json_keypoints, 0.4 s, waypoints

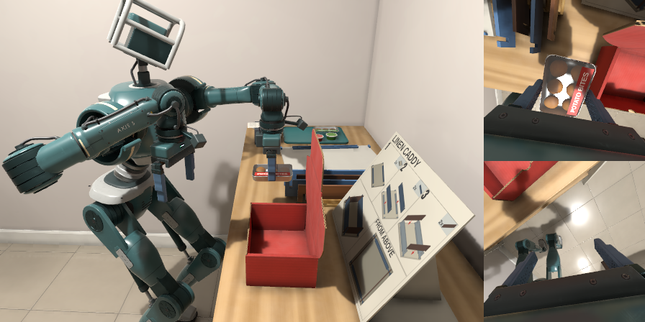R 331 -298 186, 0 0 -100, 0 -100 0, 110. L 484 -40 143, 1 3 -100, 31 -95 -2, 79. Base. Camera 797 -943 587, -38 84 -40, 91 41 -2
{"right": {"points": [331.4, -298.5, 306.5, 330.9, -233.2, 186.7, 330.9, -363.2, 186.3]}, "left": {"points": [482.5, -43.1, 262.5, 499.2, -87.1, 141.4, 468.6, 7.5, 143.7]}, "base": [0.0, 0.0, 0.000]}

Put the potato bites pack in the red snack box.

{"right": {"points": [331.3, -299.2, 306.3, 330.9, -233.8, 186.5, 330.8, -363.8, 186.0]}, "left": {"points": [489.5, -81.2, 261.4, 507.6, -122.8, 140.8, 476.3, -34.1, 142.2]}, "base": [0.1, 0.0, 0.000]}
